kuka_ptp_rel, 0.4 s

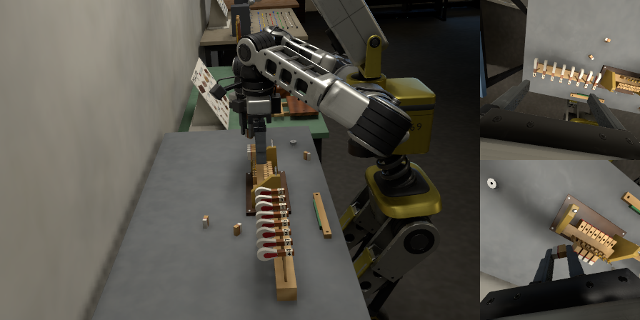R joints 112 43 -101 119 -74 86 31, 363 -141 956, 0 0 -100, -68 73 0, 24. L joints 149 65 -116 111 -57 108 -134, 331 300 1103, 0 0 -100, 0 -100 0, 110. Torso joints 340. Base. Camera 341 1230 1522, 3 -90 -43, -100 -1 -6

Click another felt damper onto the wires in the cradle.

R: PTP_REL {A1 -2.63, A2 -14.88, A3 4.79, A4 -5.84, A5 0.93, A6 -0.11, A7 -28.75}
R: GRIP(11.9)
L: PTP_REL {A1 0.04, A2 -0.11, A3 0.05, A4 -0.06, A5 0.08, A6 0.04, A7 0.05}
